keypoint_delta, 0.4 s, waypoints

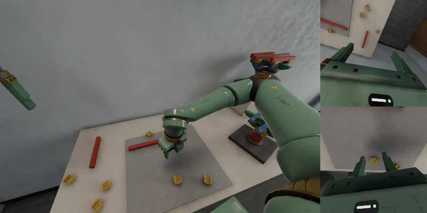R 53 461 253, 2 100 1, 84 -2 55, 48. L -390 163 194, 0 100 0, -92 0 -39, 110. Base. Head -23 38. Camera 603, 0 62 79, 100 0 0

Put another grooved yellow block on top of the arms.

R364533457500500499499500500 L500500500499500500499500500
